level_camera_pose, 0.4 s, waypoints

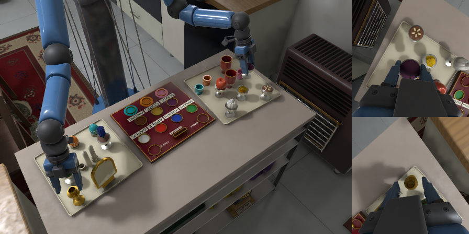R -379 909 459, 5 94 -34, -99 0 -15, 61. L 311 899 1040, 27 94 -21, -60 -1 -80, 51. Base. Camera 1029, -2 77 64, 100 2 0
R405727365505594466401500485061 L578725510527594479440499420051 B500500500

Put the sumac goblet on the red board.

L559715505526594478435500424047
